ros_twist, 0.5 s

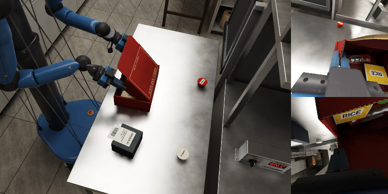R 455 -75 157, 88 1 -48, 0 100 4, 3. L 454 176 164, 88 2 -47, 3 -100 1, 7. Base. Camera 696 -755 1067, -11 58 -81, 96 26 6

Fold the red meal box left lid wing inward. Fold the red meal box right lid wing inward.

right_twist: {linear: {x: -0.028, y: -0.001, z: -0.081}, angular: {x: -0.02, y: -0.30, z: 0.03}}
right_gripper: {position: 0.000}
left_twist: {linear: {x: -0.028, y: 0.000, z: -0.082}, angular: {x: 0.03, y: -0.31, z: -0.03}}
left_gripper: {position: 0.000}
cmd_vel: {linear: {x: -0.001, y: 0.000}, angular: {z: -0.001}}
